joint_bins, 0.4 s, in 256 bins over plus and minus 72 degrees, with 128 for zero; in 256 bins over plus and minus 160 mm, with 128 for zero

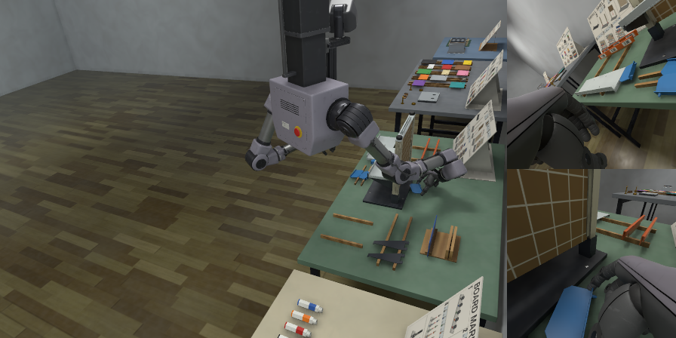R joints 32 4 56 49 -85 -42, 539 -159 2, -38 33 -86, 68 73 -2, 51, tips 14 0 125, 24 88 126, 5 44 71, -11 40 63, -27 38 57. L joints -31 9 132 0 -49 0, 352 305 86, 25 11 -96, -96 11 -24, 24, tips 15 -27 125, 22 -66 125, 5 -66 125, -11 -40 66, -27 -38 59. Torso joints 432. Base. Camera -881 -1204 1095, 39 78 -49, 86 -50 -10

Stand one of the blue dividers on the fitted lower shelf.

127 128 133 128 126 131 96 128 128 128 128 128 128 128 128 126 128 128 126 128 128 127 128 128 128 128 128 128 65 128 128 128 128 128 128 128 128 128 128 128 128 128 128 128 128 128 128 128
